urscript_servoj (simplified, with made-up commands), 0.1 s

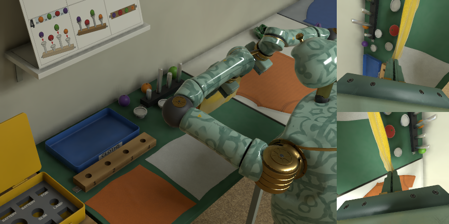R joints 114 53 -78 127 -141 115 -55, 518 -211 198, 47 -1 -88, 88 -1 47, 2. L joints 113 13 -78 108 117 -128 47, 518 -2 201, 48 0 -87, -87 0 -48, 2. Torso joints 188. Base. Camera -244 1182 1172, 49 -63 -60, -75 -66 7
right: servoj([1.9820, 0.9330, -1.3675, 2.2251, -2.4562, 2.0030, -0.9623])
right: rq_move(250)
left: servoj([1.9664, 0.2220, -1.3695, 1.8928, 2.0422, -2.2380, 0.8217])
left: rq_move(250)
set_torso([0.188])
set_base([0.000, 0.000, 0.0000])

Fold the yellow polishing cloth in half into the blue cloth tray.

right: servoj([1.9892, 0.9147, -1.3691, 2.2127, -2.4692, 2.0012, -0.9577])
right: rq_move(255)
left: servoj([1.9709, 0.2314, -1.3719, 1.8975, 2.0252, -2.2448, 0.8136])
left: rq_move(255)
set_base([0.000, 0.000, 0.0001])
